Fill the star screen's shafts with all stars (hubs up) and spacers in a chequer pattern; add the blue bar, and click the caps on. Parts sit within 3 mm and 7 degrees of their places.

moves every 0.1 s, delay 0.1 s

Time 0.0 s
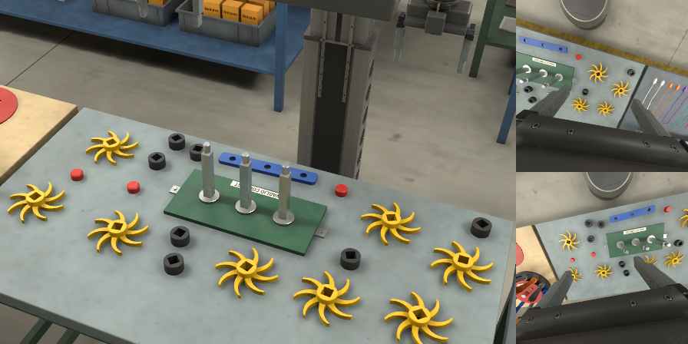C541 R455667565499600500594501466110e457600629 L582672531500600500594500466110e623600579

hold
B505500500
B517500500
B532500500
B544500500
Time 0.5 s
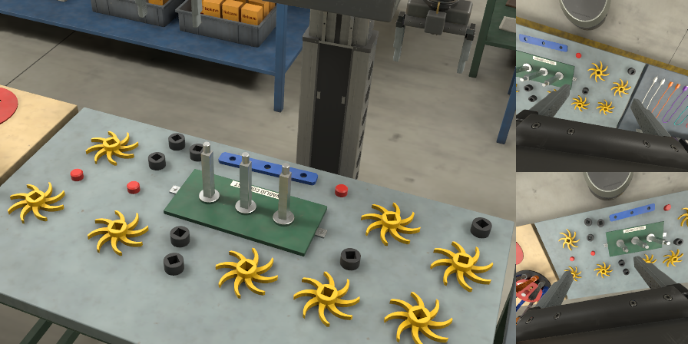C541 R454666562499600499594501466110e456600626 L581671529500600499594500466110e622600576

B549500499
B547500499
B539500499
B525500500
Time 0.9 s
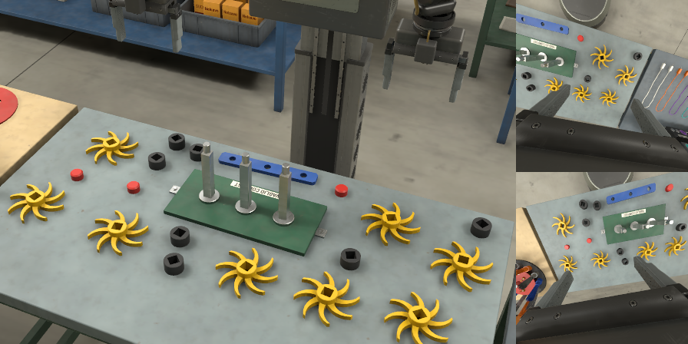C541 R446668540500600501594501466110e449600608 L573673506500600501594500466110e615600558

hold
hold
hold
hold
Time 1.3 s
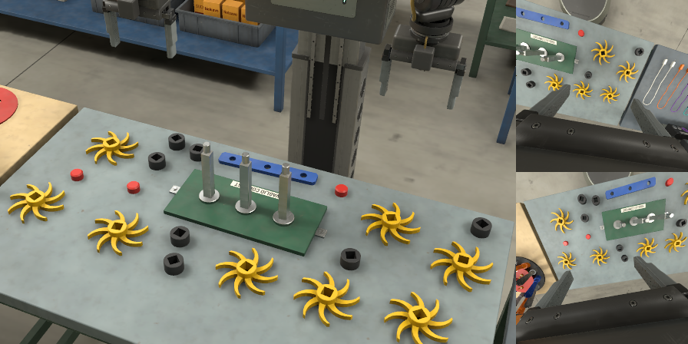C541 R446667539499600500594501466110e447600602 L572672505500600500594500466110e614600552

hold
hold
hold
hold
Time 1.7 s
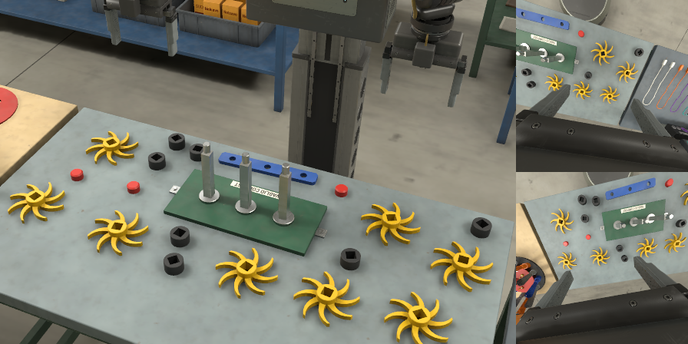C541 R445668536500600500594501466110e447600602 L571673503500600500594500466110e613600552

hold
hold
hold
R499506497501494499460 L499505495501505500460
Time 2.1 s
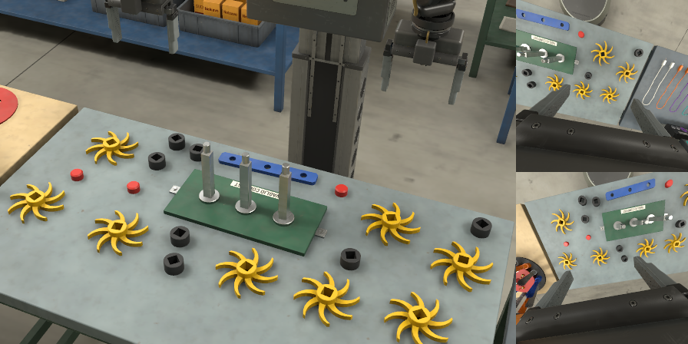C541 R445667538499600500594501466110e447600602 L572672505500600500594500466110e613600552

R499512497502487499460 L500510492502512499460
R500519498503477499460e502504495 L501518489504523498460
R501526498504468499460e505505493 L502524485505532496460
R501531497504462500500e505510489 L502528482505537495473
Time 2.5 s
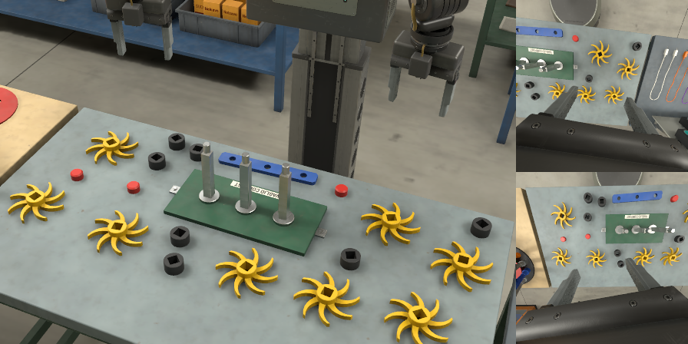C541 R445673537500600503599500488076e447601601 L572677501502600504584500446077e610601550

R501534496505460500500e504516484 L501529480505540495500
R500533496505460501500e503518483 L501530480504540495500
R501533496505459502500e504518485 L502530480503541494500
R502533497504459503500e502518486 L503530481502540493500
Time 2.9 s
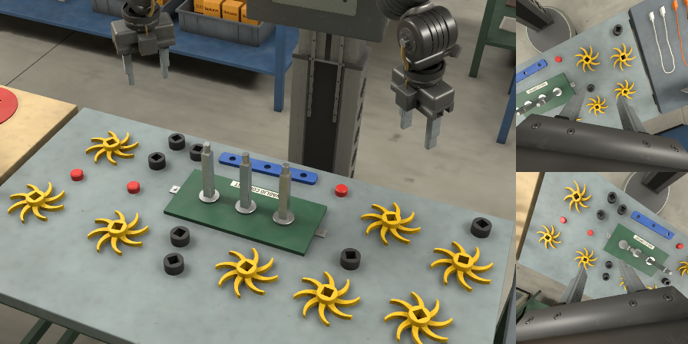C541 R445688535495599510588500548057e450608594 L573690492514599506538501407057e595609544

R502532497503459503500e500517488 L503529481501540493500
R501532497503460504500e499515490 L502529481500540493500
R500533497503459505500e497516491 L502529481499541493500e497518490
R501533497502459505500e492517492 L502529481497540493500e506520489
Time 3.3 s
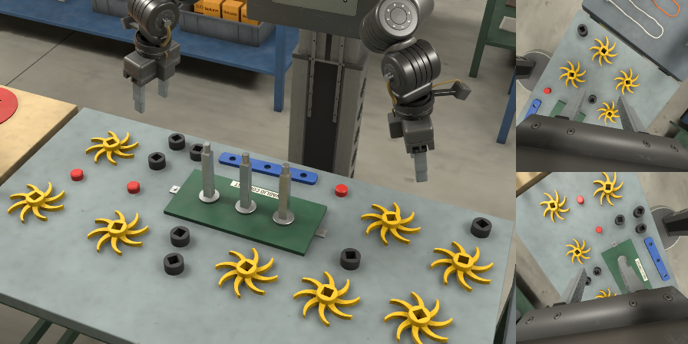C541 R446701534484598509548500588057e450615589 L574702485524597496483501401057e589617539

R501533497502459505500e490517494 L502529481497540493500e513521488
R502532494501460505500e489517495 L502529481496540494500e519523487
R502530490500460505500e490518494 L502529481495540494500e525523488
R504529482499460505500e491522493 L502530481495540495500e532526488
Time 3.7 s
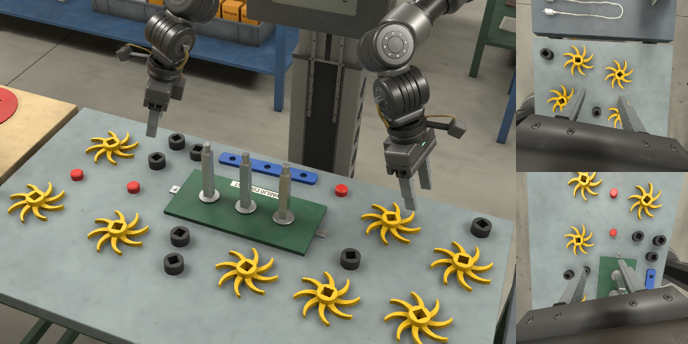C541 R447714531475597499493500600057e446622587 L575714477526594477433500426057e596626534

R505527475498460505500e492525491 L502529481494540496500e536527490
R506527470497459505500e492528492 L502530480493541497500e544532490
R507526469497459505500e492525493 L502530480493540498500e549538494
R507525468496459504500e490525495 L503529480493540499500e550537497
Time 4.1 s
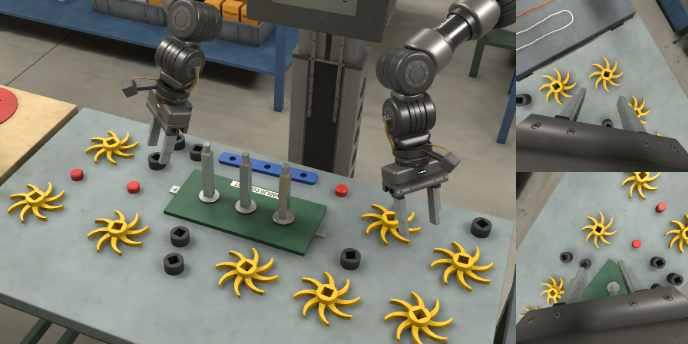C541 R449725520474595481441500581057e443633583 L575726469512590459404500472057e612639530

R507525468496460503500e489522498 L503529481492540500500
R506525468495460503500e486526499 L502529481492541501500
R506525468495459502500e485527500 L501529482492540502500e540533506
R505526468494459501500e483531501 L502530481493540503500
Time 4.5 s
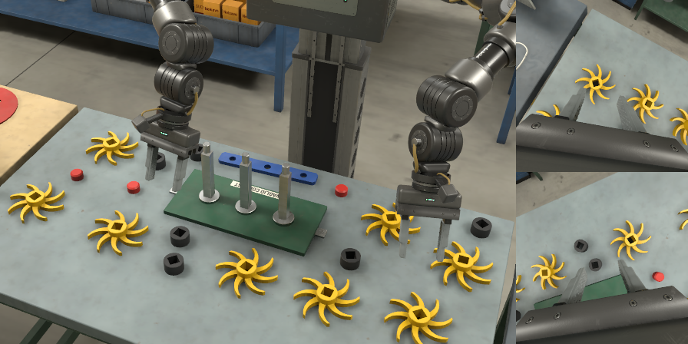C541 R452734509483593466410500544057e440640582 L576737462490586450402500520057e625648531

R506526467494459501500e487532501 L503530480493540504500
R507525467494459500500e492536499 L502527481494537504500
R506525468494459499500e498539497 L502525485495533504500e501532500
R505524471494462498500e506542494 L500520490497524504500e497528500
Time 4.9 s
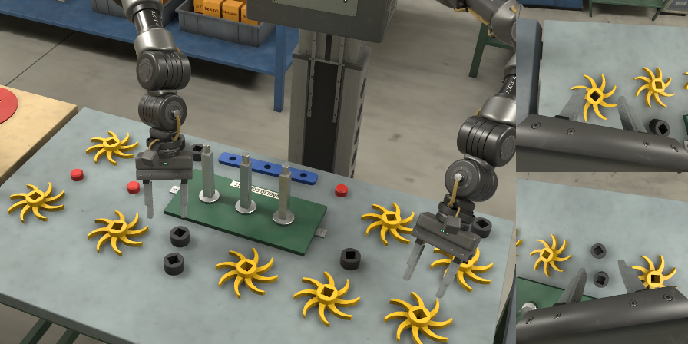C541 R455745495508589456402500482057e436657581 L577749454459581458429500570057e634664533

R504523475495468498500 L500515494498514503500
R503518482496477498500 L500508498
R503512489497486499500
R502506496
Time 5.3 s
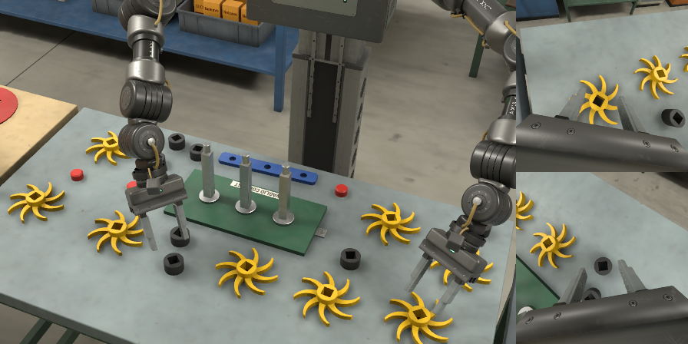C541 R457753487525587457414500450057e443670578 L578754452452579462438500578057e632669532

hold
R500500501500500500500
hold
hold
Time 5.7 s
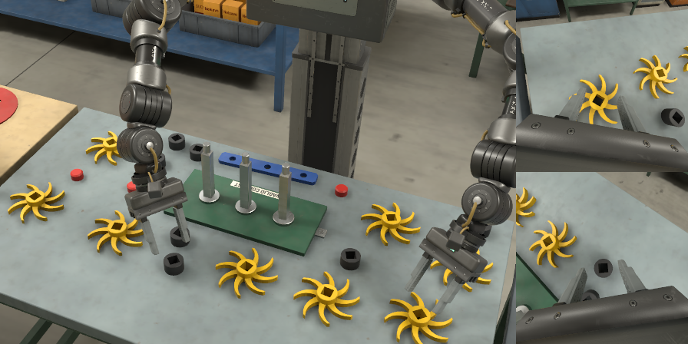C541 R457754487526587457414500448057e444671578 L578753453452579462438500578057e633669532

R500500500
hold
R500503500
R501509499
R502517498
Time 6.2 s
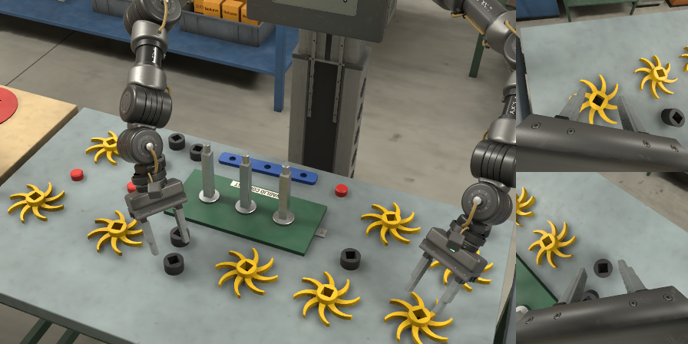C541 R457755487526587457414500449057e445672578 L578753453452579462438500578057e633669532

R502524497
R502525498e521530498
R501519499e517524499
R500510500
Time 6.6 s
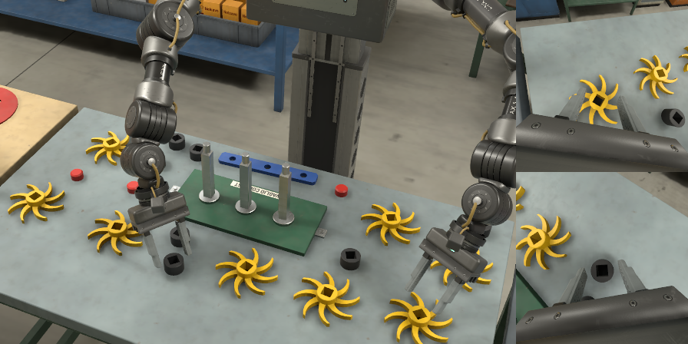C541 R458764486526587457414500448057e452682577 L578754453452579462438500578057e633669532

R499504500
hold
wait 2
R500499500500500500460
R500499500500500500460
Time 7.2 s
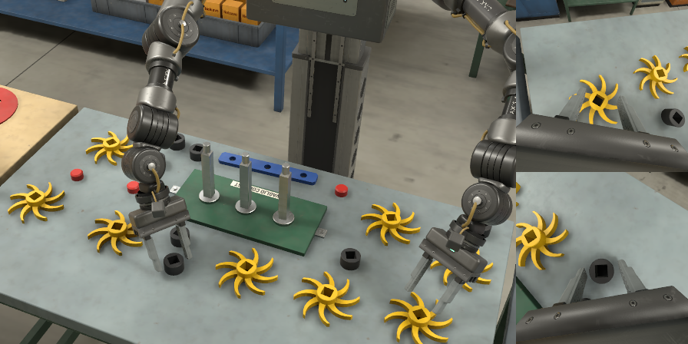C541 R458765486526587457414500449057e453684577 L578754453452579462438500578057e633669532

R500500500500500500460
R500500500500500500460
R500500501500500500490
R500500501500500500490
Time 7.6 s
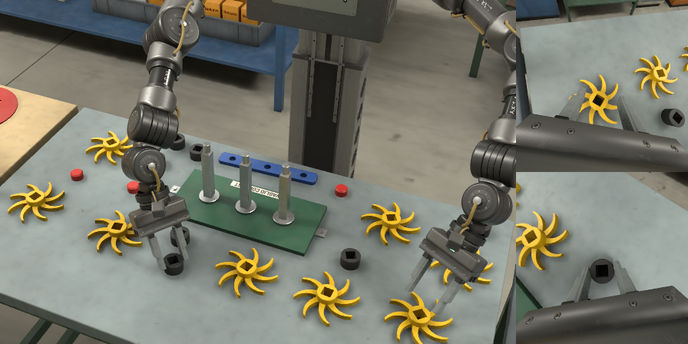C541 R458765486526587457414500449040e453684577 L578753453452579462438500578057e633669532

R500497501500500500490
R501490502500501500500
R505480506500504500500
R511469514500507499500
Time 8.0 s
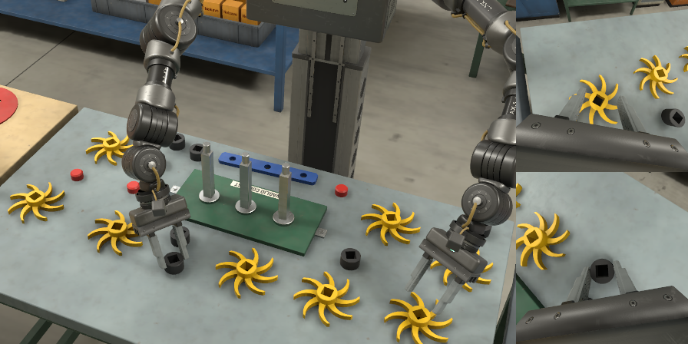C541 R458763486525587457414500450040e447678578 L578754453452579462438500578057e633669532

R518461521500510499500e456463515
R522458527500513500500
R525459530500515500500
R527462532501516500500
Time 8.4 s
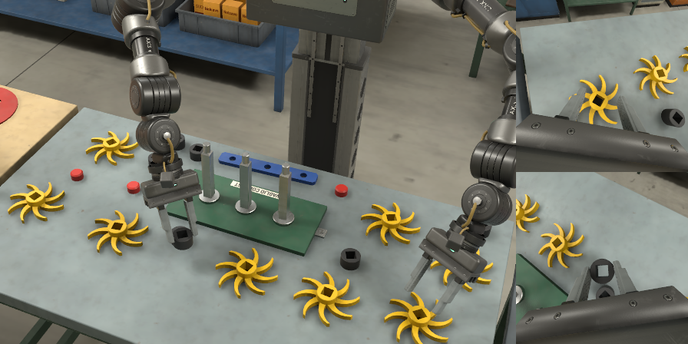C541 R464750493520586454408500461040e434667582 L578753453452579462438500578057e633669532

R528464532501517500500
R528465532501517500500
R527465532501517500500
R527464532501517500500
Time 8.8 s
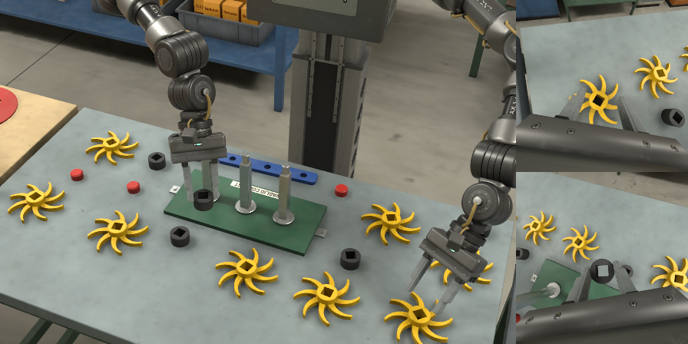C541 R476733508507586450401500486040e430654585 L578754453452579462438500578057e633669532

R527465531501517500500e521465494
R526469530501516500500e526464493
R524477529501515500500e529467493
R524489528501515500500e535469492
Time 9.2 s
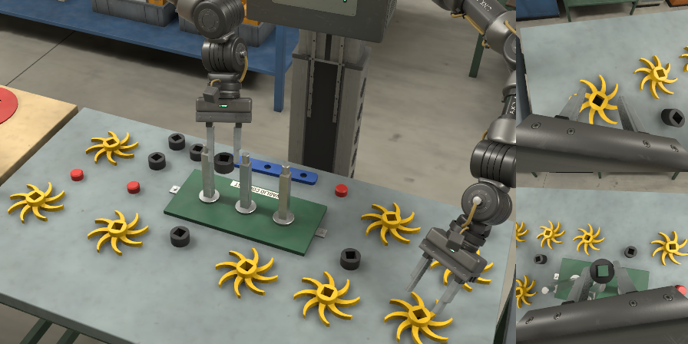C541 R486719520496586449400500508040e438641583 L578753453452579462438500578057e633669532

R520501524501513500500e536475492
R514506517501509500500e529483494
R508506510501506500500e518493496
R503504504e508497498
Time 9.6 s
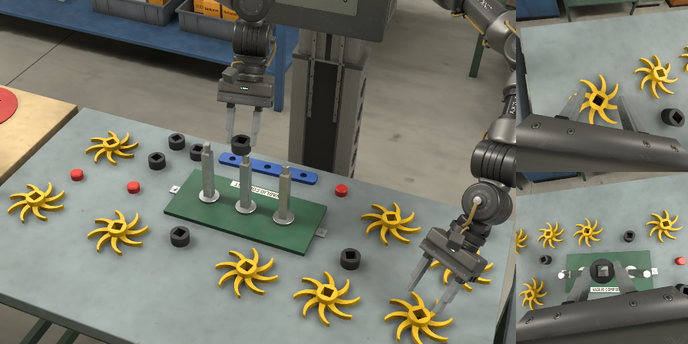C541 R493719528489586451403500523040e449633581 L578753453452579462438500578057e632669532

hold
L499499500
hold
hold
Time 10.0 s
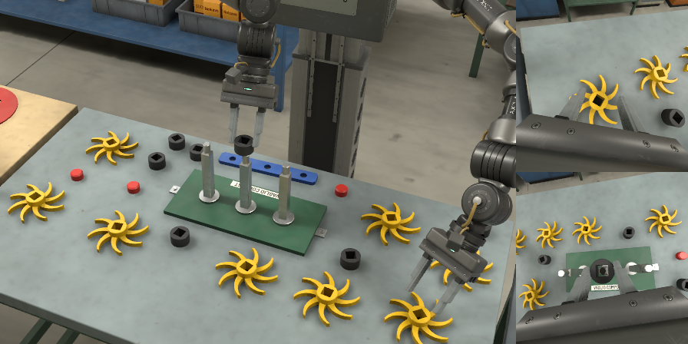C541 R493720529488587451403500525040e450633580 L578753453452579462438500578057e632669532

R501507500 L500506499
R502515500 L499512499
R501523499 L499521499
R500527499 L499525498
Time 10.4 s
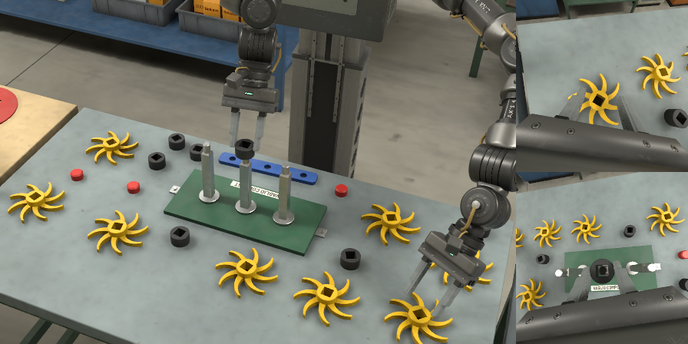C541 R494724529488587452403500525040e451635580 L577756452452579462438500578057e631670532

R500535500 L500523499
R500542501 L499515500
R500550501 L500507500
R499554500e503539494 L500502500
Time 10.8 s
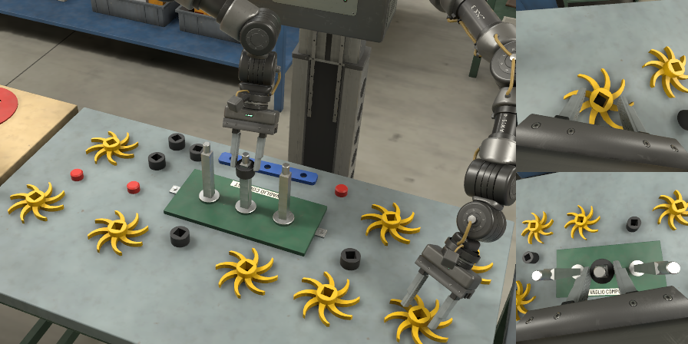C541 R494741529488587452403500525040e452649576 L577765452452579462438500578057e628677532

R500551500e504538495
R500542500e504531497
R500529501
R499519501 L500500500500501500500
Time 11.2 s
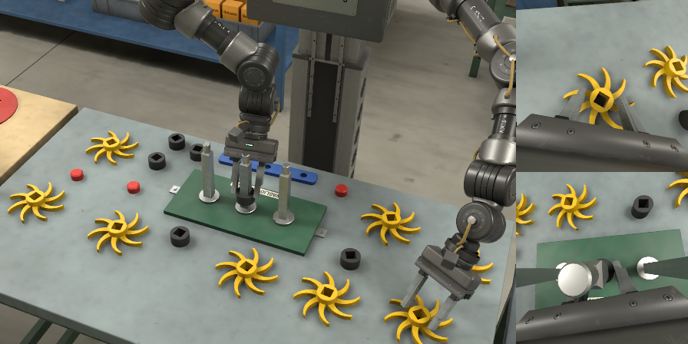C541 R494758529488587452403500524040e453662574 L577765452452579462438500578057e628677532

hold
R500503501
hold
hold
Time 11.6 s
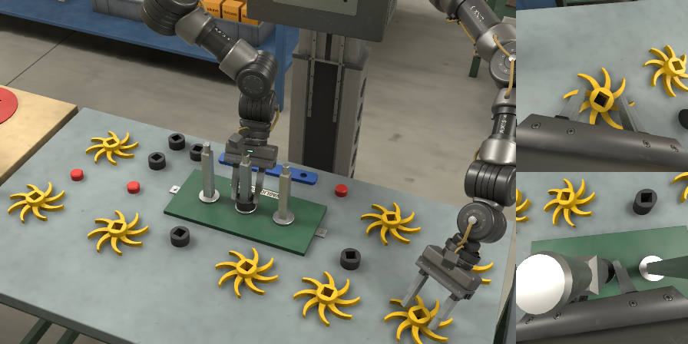C541 R494760529487586451403500525040e454664574 L577765452451579462438500579057e628677532

hold
hold
R499503501501500499517 L500500500500500500460
L500500500500500500460
L500500499500500500460
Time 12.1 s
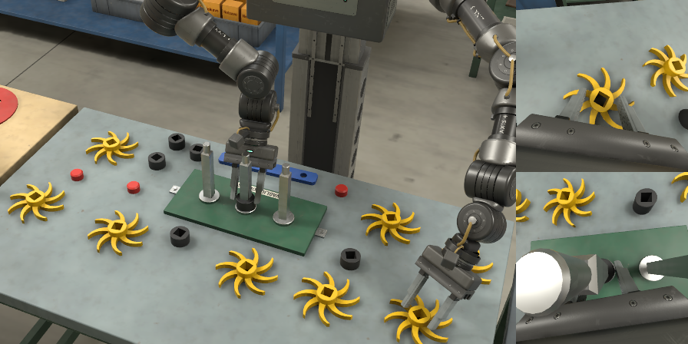C541 R494761529488586451403500525057e453664574 L577765452451579462438500579042e628677532

R500499500 L499499500500500500460
L500499500500500500490
L500499501500500500490
R500495500 L499495501500500500490
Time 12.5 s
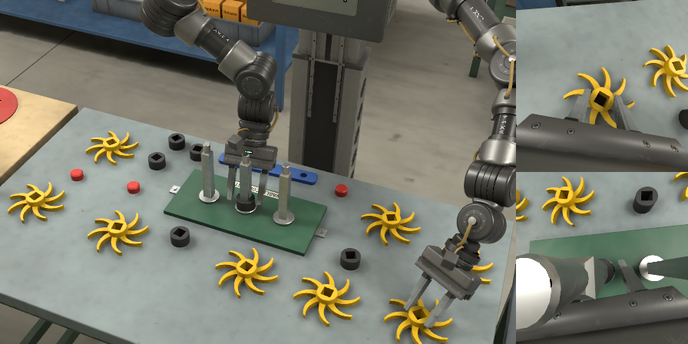C541 R494761529488587451403500525057e453664574 L577765452451579462438500579041e628677532

R500488500 L497488503
R500475500 L492478509500502500500
R500459501 L483469519500506500500
R500447501 L475464529500509500500
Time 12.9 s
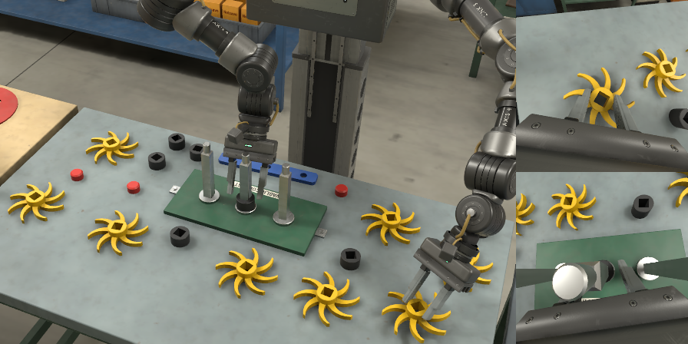C541 R494751529488587451403501525057e452657575 L574757455450579464441500581041e631671532

R500443501e499456506 L470465535500511500500
R497443500e497454509 L467469537500511500500
R493443500 L465471538500512500500
R485452500 L465472539501512500500
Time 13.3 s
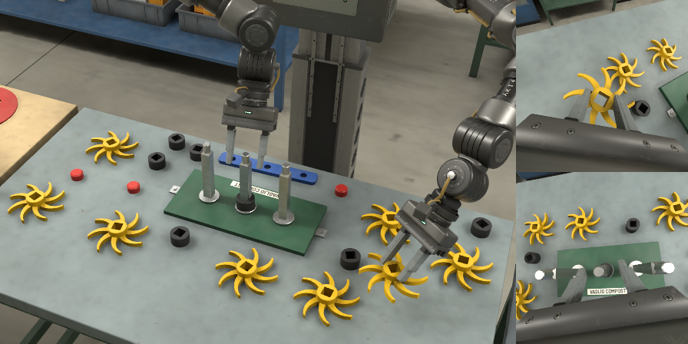C541 R493729529488586451403501525057e450639579 L561744469446579471453501589041e635661533

R474467502499500501500 L465471539501512500500
R461484502499501501500 L465471539500512500500
R450499502498502500500 L464471538500512500500e491478499
R444509502498502500500 L464471538500511500500
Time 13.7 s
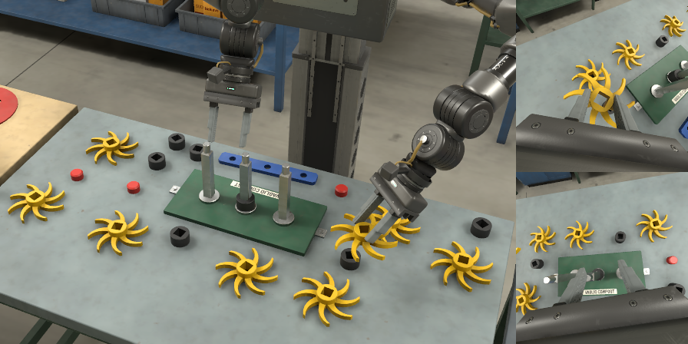C541 R479720529487586450403500526057e438634585 L548733485442579480468501595041e634653533

R443515503 L464471538501511500500
R443516503498501501500e457514525 L465472539501512500500
R443516504498502501500e459514527 L465474540500513500500
R444516504498502501500e461514529 L464478541500513500500
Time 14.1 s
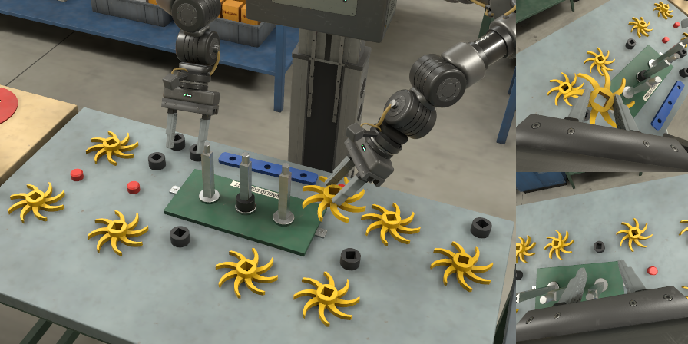C541 R459726530486585449404500527057e424638592 L535723498440579489482500598041e630647533

R444516503498502501500 L462483542500512500500
R444517503 L463491541501512500500
R443517503498502500500 L466498537500511500500
R444516502498502500500 L474503530500509501500
